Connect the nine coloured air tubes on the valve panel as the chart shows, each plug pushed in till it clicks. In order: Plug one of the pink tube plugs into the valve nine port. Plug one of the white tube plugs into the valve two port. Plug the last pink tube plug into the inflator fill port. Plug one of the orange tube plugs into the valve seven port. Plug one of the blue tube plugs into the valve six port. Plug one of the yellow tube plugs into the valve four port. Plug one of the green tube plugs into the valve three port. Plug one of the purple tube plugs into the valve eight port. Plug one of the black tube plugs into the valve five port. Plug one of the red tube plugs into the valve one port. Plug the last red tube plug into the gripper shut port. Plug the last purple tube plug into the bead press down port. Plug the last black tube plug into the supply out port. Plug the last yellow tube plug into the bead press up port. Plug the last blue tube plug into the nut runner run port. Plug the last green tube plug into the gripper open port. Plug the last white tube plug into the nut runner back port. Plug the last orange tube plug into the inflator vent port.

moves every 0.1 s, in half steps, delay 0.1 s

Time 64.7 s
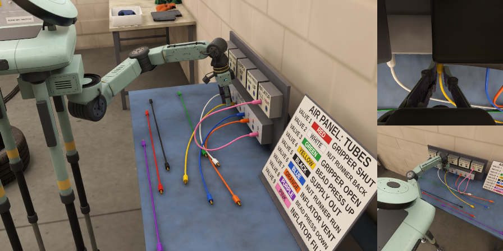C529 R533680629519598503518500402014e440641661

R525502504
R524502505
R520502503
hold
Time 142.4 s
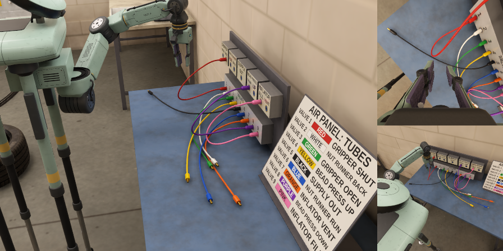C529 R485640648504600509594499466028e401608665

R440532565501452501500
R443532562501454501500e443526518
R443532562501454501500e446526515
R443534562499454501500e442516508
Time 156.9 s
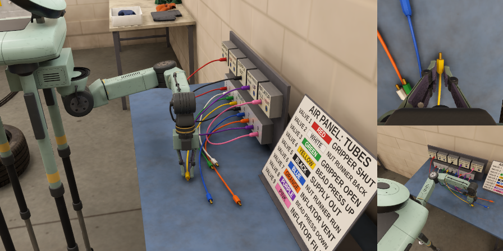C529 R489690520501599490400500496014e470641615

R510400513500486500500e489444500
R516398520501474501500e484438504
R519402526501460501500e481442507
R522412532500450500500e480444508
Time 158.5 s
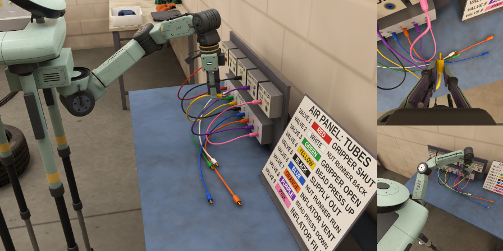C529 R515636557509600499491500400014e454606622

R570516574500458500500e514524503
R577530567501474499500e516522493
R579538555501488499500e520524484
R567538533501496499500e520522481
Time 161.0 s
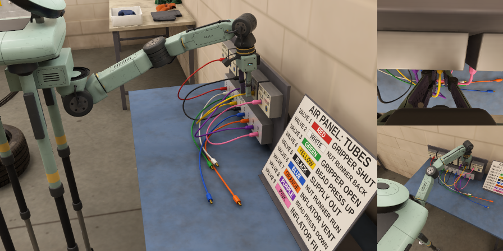C529 R545646577508600502519500402014e464617611

hold
hold
R499500499500500500514
hold
hold
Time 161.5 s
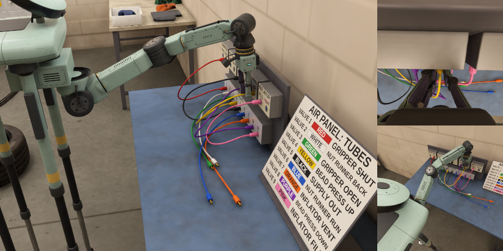C529 R545646577510600502519500402015e463617613

hold
hold
hold
R494488497
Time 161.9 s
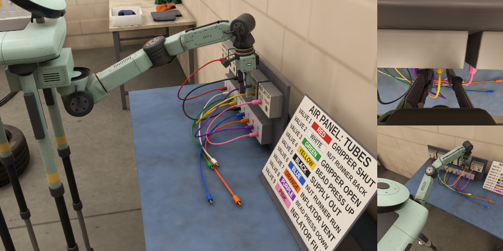C529 R545646577509600502519500402028e463617613

R483468491
R470454471e490470490
R458452444500502500500e489468483
R450462418500510500500e495476480
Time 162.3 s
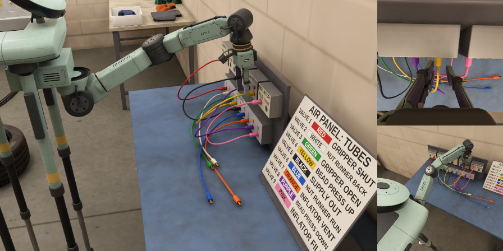C529 R542640574509600502519500402028e462613612

R450480404499522501500e499486476
R456496407500534503500
R462504410500544500500
R464510415500552500500
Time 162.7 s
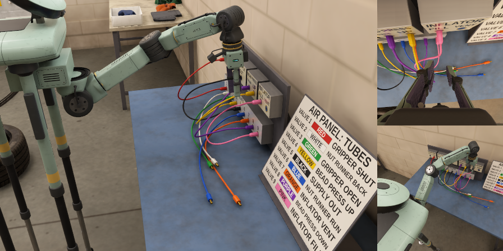C529 R531635555509600500504500400028e461610607

R466516420500554500500
R467520421499552501500e509510478
R470524424499552501500e511510473
R468528425499554501500e512516475
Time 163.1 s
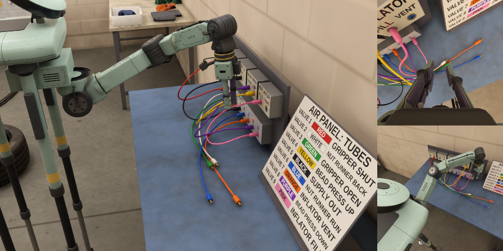C529 R524638537509600497466500406028e464612602

R468534425499554499500
R471538428499552499500
R471540431499552501500
R471544431499554501500
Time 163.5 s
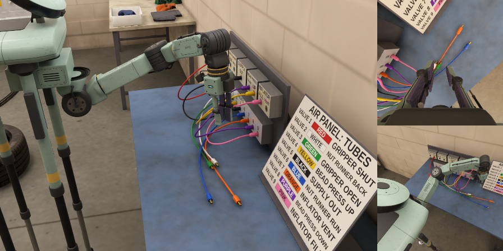C529 R517645521508600493432500427028e467616596

R472546433500552500500e511526465
R471550431499550499500e510524463
R468556428497546500500e511530462
R471566431500538500500e510536463
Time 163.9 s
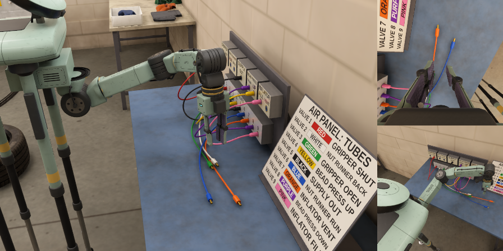C529 R511655506504600491409500459028e469622588

R473576440500526500500e509536469
R481572457500514500500
R491560479
R497538491
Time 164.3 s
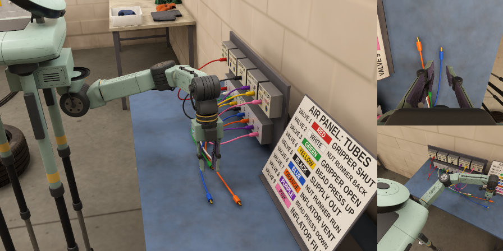C529 R505670494502600491402500479028e471630581

R499518499
hold
hold
R503528500497500500500
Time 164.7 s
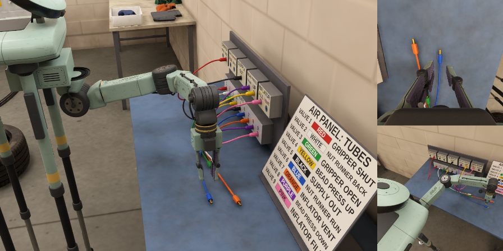C529 R505675492502600490402500479028e472633581

R503558500497502500500
R503572500e507534510
R499566499e505528506
R499550499e503522509
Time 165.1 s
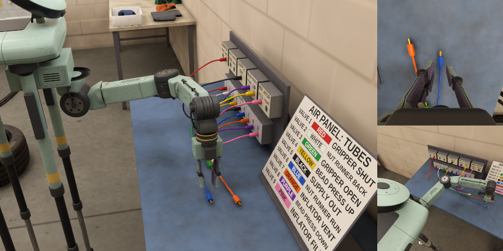C529 R505685492502599489402500480028e473638583

R500532500
R501518501
R501510501
R500504500
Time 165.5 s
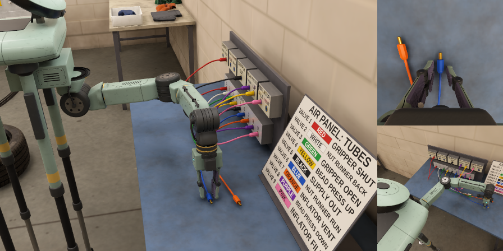C529 R505693492502599489402500480028e474642584

hold
R500502500500500500472
hold
hold
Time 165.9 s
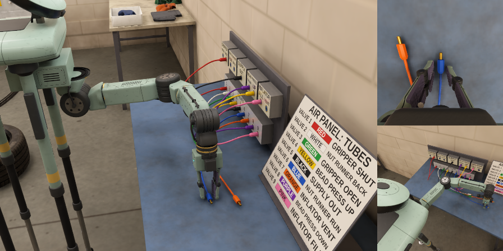C529 R505694492502599489402500480027e474642584

hold
hold
hold
hold
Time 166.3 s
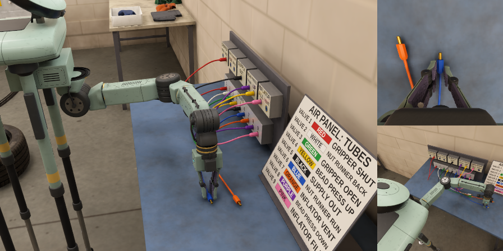C529 R505694492502599489402500480015e474642584

hold
hold
hold
R499474501
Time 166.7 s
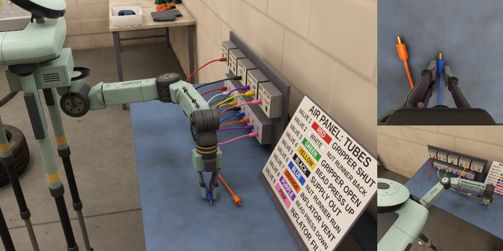C529 R505694492502599489402500480014e474642584

R497446503
R494416511
R489400521500498500500e491446511
R485386531500494500500e488436517
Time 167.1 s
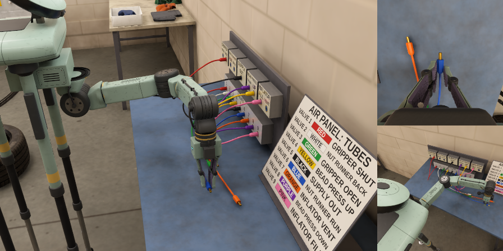C529 R504681494502599489402500480014e473638584

R479382539500490500500e485434522
R474390552501486501500
R471400566501480501500
R469422581501476501500e480458569
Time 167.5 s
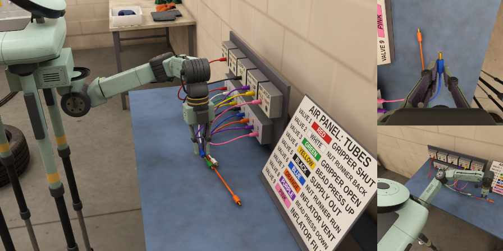C529 R499656504504599489404500471014e470624590

R466440595501474501500e475464584
R463462604501472501500e472478595
R463476609501468501500e467486599
R463484609500466503500e463492601
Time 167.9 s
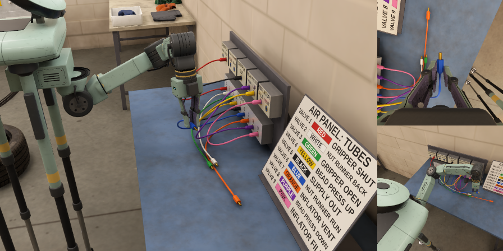C529 R492644524506599490412501452014e465617608

R464488611500466503500e456496599
R463492612501466504500e449498598
R463492612503468503500e444500592
R463490612501468501500e437502590
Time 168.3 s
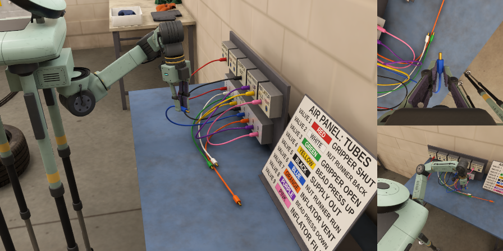C529 R484642548508599491427500432014e455616630

R463490609500468503500e434506584
R463490612500466503500e428508581
R464490611501466501500e424510574
R463490609501468501500e400490569
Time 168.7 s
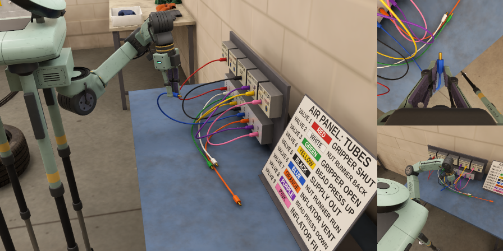C529 R476639572510599493446500416014e440617650

R464490611503468503500e391484562
R470490611500468503500e402502554
R480490615500466503500e398498544
R501492615501466501500e406488528
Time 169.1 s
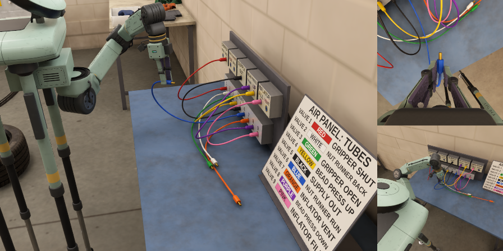C529 R469637596510599495467499406014e418617664

R522492614501466501500e432492518
R548496603501468501500e471500508
R568498593501468499500e501498499
R582500584501470499500e523496492
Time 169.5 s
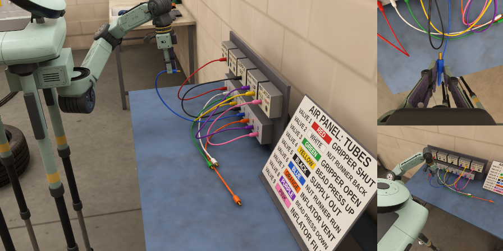C529 R475636619509600498491499400014e404616668

R591500579501474499500e537494487
R600502579503476500500e549496482
R602504579503480497500e559498478
R605510577503484497500e566502474
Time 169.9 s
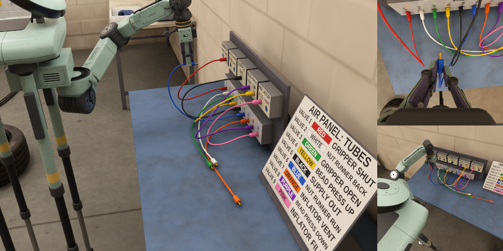C529 R495636637509600500510499401014e411615665

R607518570503488497500e570506470
R602530555e572512468
R592538542503498497500e566518468
R573540528
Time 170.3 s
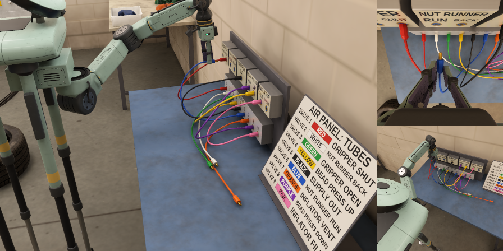C529 R516640651509600500517499402014e427616659

R549534511
R527520505
hold
hold
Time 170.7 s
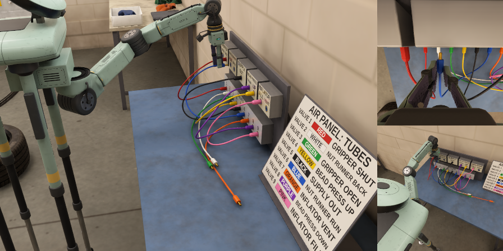C529 R525645654510600501518500402014e435619655

hold
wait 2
R501502499
hold
hold
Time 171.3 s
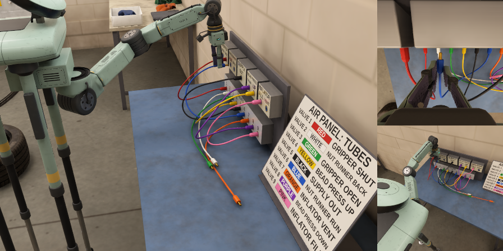C529 R525646654510599501517500402014e435620655

hold
R508498500501498501500
R516498502
R517500500
R514500503
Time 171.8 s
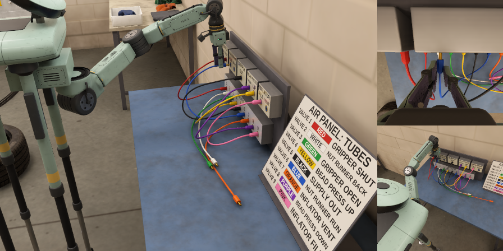C529 R527646654509600502518500402014e438619653

R517500503
R523500503
R525500504
R524500502
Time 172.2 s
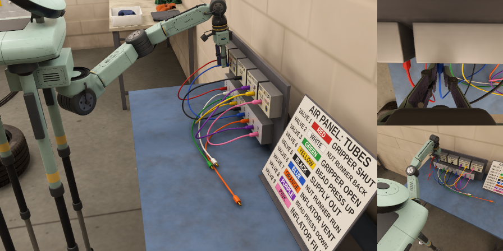C529 R530646654509600502518500402014e442620649

R521500502
R513500502
R506500500
R499500499
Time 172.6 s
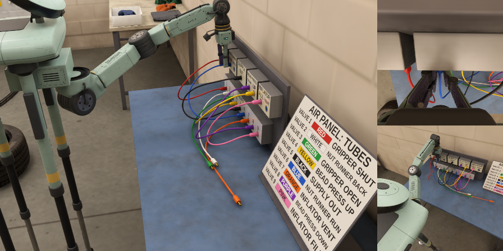C529 R532646655507600502518500402014e444620647

R497500497
hold
R497498497500500500500
hold
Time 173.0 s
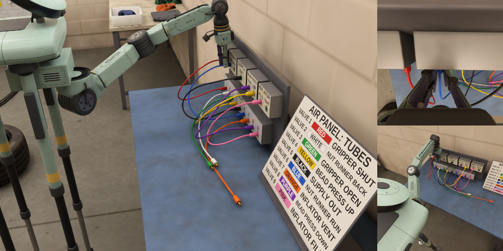C529 R532646655510600502519501402014e442620649

hold
R499498499500500500514
hold
hold
hold
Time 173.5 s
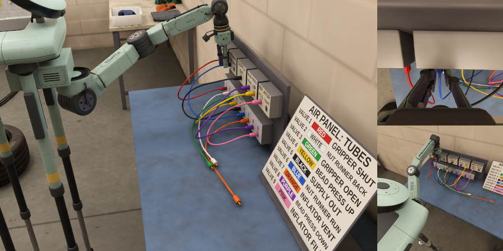C529 R531646654510600503519501402021e442620649

hold
hold
R499498499
R490478493
R479458481e484474498
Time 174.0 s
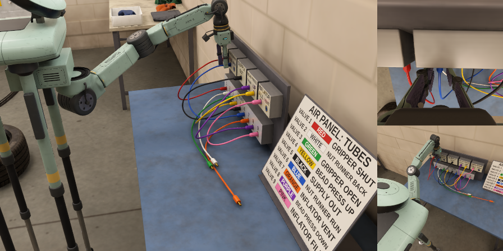C529 R531645654510600502519501402028e442620649

R470450451500502500500e480468499
R468456420499504501500e479474501
R473472396499510501500e486482500
R475486380499516501500
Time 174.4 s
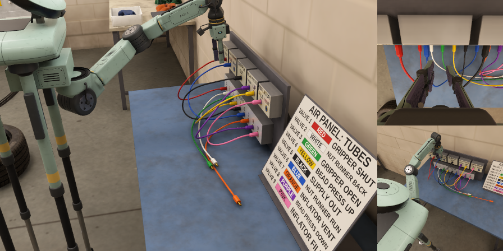C529 R525635641510599502517500401028e438614649

R478498383499524501500
R481502386499532501500e510500490
R482502388499538501500e516500485
R483500389499542501500e522502479
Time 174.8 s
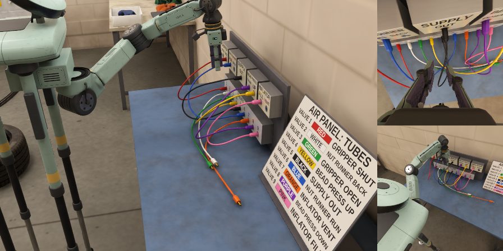C529 R520634616510600500497501400028e439613648

R483504392499544501500e528506477
R483504395497542500500e528502474
R483502395497542500500e529502470
R483500395500542500500e532502464
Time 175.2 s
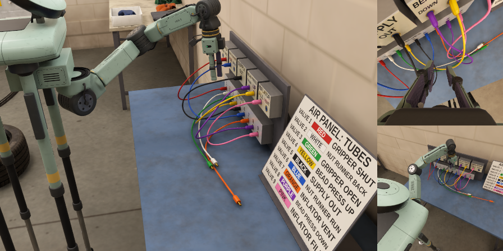C529 R517635593509600497466500406028e444613643

R483502392500544500500e535502459
R485502393499544501500e535502453
R485502396497542500500e535504450
R483502395497540500500e536504447
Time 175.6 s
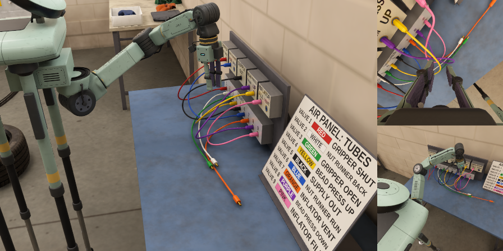C529 R513635570507600494437500422028e451613634

R482510396500542500500e534506446
R485520399500542500500e533512444
R487542410497540500500e532524456
R488566420497538500500e531536468
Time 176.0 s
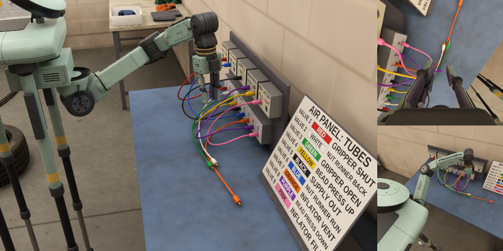C529 R509638548505600492416500445028e459614622

R492592445500532500500e526550487
R495608469500526500500e521560505
R498610489497518500500e514560520
R499602499497510500500e508554523
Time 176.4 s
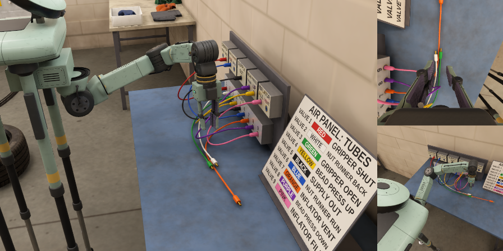C529 R508659537503600491406500466028e465625618

R499582501500504500500
R500558500
R500530500
hold
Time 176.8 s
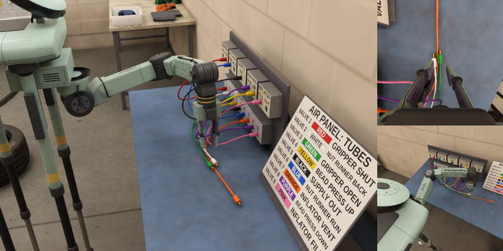C529 R508675537503600490405500469028e466634621

hold
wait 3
R500498500
hold
hold
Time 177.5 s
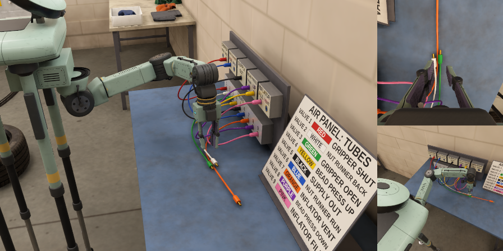C529 R508675537503599490405500469028e466635622

hold
R501512475
R500526448500502500495
R502540429e520512448
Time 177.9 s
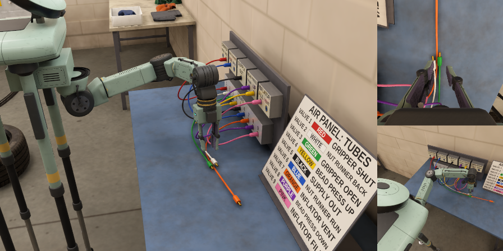C529 R508677533503599490405500469028e467635620

R504548425499500499495e520514443
R502554441e515522458
R501558463e509524478
R500544486e504520493
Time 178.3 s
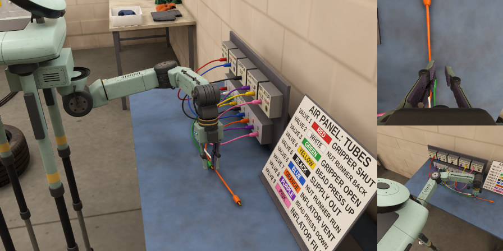C529 R508687520503599490405500469022e471639609

R499530496
R500516500
R504510502
R517504506
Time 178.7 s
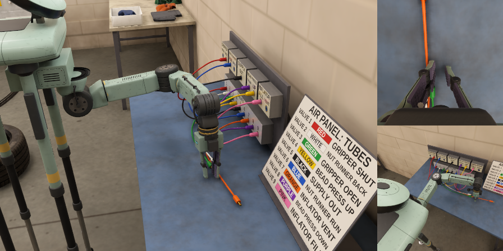C529 R508693519503599490405500469022e472642608

R525500512
R518500525
R505500534
R493500539
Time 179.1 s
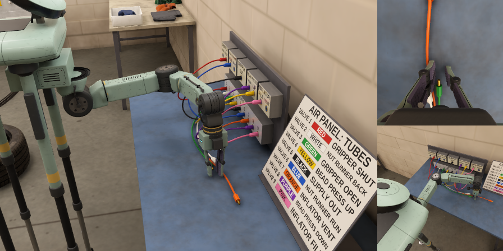C529 R512694523503599490405500469022e471643609

R488502539e489498538
R486502541e486492541
R488502539e488500536
R488500539e486504538
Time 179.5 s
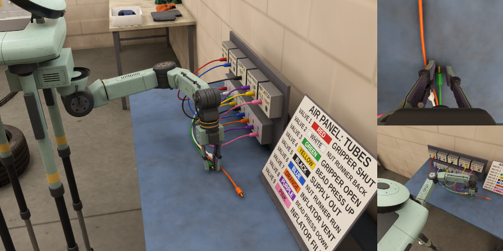C529 R509694531504599490405500469022e469643618

R489502535
R494502522
hold
hold
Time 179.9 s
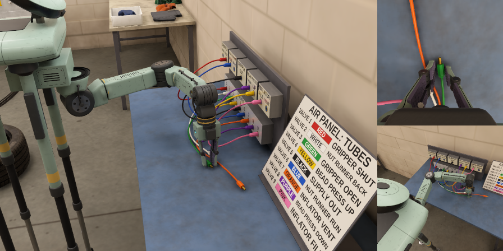C529 R507694537504599489405500469022e466644624

R500502500501500501478
hold
hold
hold
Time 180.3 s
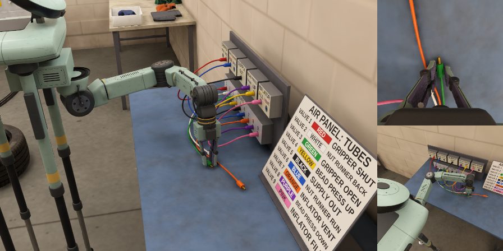C529 R508694537503599490405500469015e466644624

hold
hold
hold
hold
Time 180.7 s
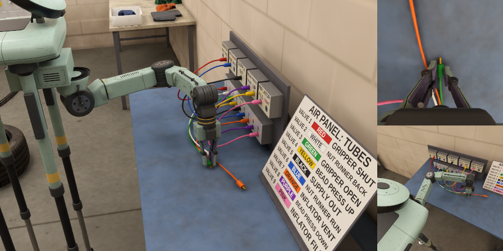C529 R507694537503599490405500469014e467644624

hold
hold
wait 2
R499502499
hold
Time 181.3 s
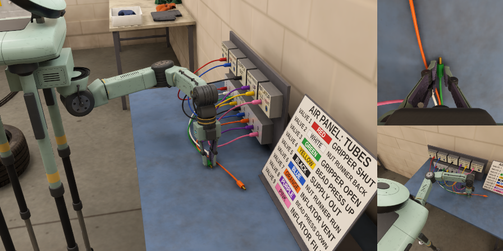C529 R507694537503599490405500469014e467644624

hold
hold
R501502499500500500510
R501502499500500500507
